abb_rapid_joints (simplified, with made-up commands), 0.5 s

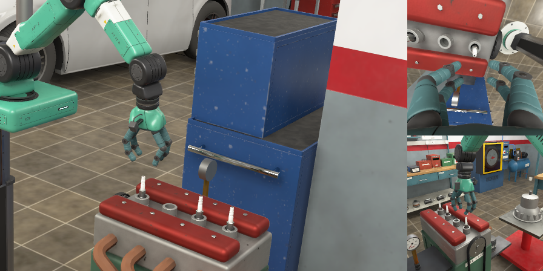R joints 7 42 87 8 53 157, 596 -34 1066, -2 12 -99, -98 -20 0, 50, tips 18 -33 146, 18 33 146, -18 32 147, -18 -32 147. Torso joints 924. Camera 1584 -1434 1754, -47 81 -34, 84 53 9
MoveAbsJ [6.8,42.2,86.9,8.5,53.4,156.8], v10, fine, tool0;
g_MoveTo 49.7;
Set_thumb [18.2,-32.8,146.4];
Set_index [18.4,32.9,146.5];
Set_middle [-18.4,32.2,146.5];
Set_ring [-18.4,-32.0,146.7];
Set_torso [923.5];

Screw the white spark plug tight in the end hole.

MoveAbsJ [6.8,40.9,85.8,8.2,56.0,157.2], v40, fine, tool0;
Set_thumb [18.2,-32.6,146.3];
Set_index [18.4,33.8,146.3];
Set_middle [-18.4,32.4,146.5];
Set_ring [-18.4,-31.7,146.7];
